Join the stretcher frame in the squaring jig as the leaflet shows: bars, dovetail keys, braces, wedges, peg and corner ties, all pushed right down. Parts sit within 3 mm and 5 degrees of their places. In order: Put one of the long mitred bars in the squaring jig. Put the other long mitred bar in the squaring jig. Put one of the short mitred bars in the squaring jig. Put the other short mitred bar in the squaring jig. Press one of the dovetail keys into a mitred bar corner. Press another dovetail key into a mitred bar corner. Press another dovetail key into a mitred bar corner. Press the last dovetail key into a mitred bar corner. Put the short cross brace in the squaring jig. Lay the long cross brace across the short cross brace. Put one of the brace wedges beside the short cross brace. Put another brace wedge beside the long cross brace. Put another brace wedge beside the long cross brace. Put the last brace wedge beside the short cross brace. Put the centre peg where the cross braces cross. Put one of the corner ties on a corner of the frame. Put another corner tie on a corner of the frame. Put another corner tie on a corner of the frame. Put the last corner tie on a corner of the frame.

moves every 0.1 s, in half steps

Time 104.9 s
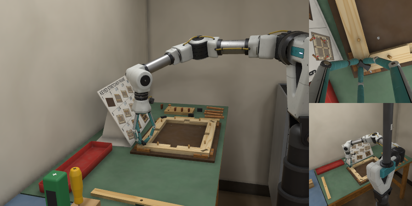C516 R486625546497600506546507411015t500487700i512507699m488508699e557526591

Ri504502500m498501500
Ri504502500m500500499
Rm501499500
Ri500501500
Ri499500500
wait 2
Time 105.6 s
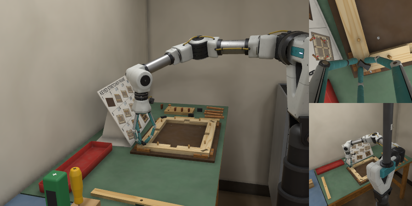C516 R486625546497600506546507411019t500485699i515509699m487508699e557526591

R502478496t500498500
R504460500m499501500
R514440518500496500500m498501501e517464528
R529436542498492500500
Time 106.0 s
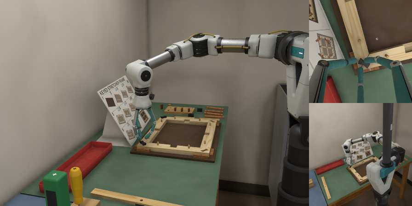C516 R487619547497600506547507412022t500483699i515509699m486509699e558523593

R547450574498486500500
R564472601498482498500
R572490616498478498500
R576496620498476498500
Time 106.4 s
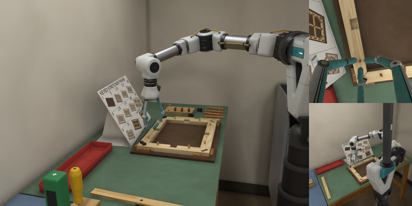C516 R495615562497600505554506416022t500483699i515509699m485509700e568518608

R574496618498476498500
R576496618498476498500
R574498618500476498500e595500578
R576498620500476498500e598500573
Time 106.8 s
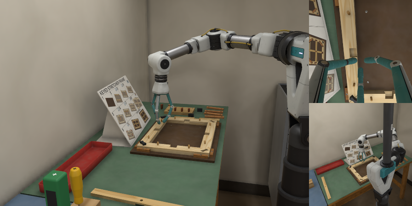C516 R509615585497600503567504426022t500483700i515509699m485509700e584518624

R574498618500478498500
R576496618498478498500
R576496618498478498500
R576496620498476498500
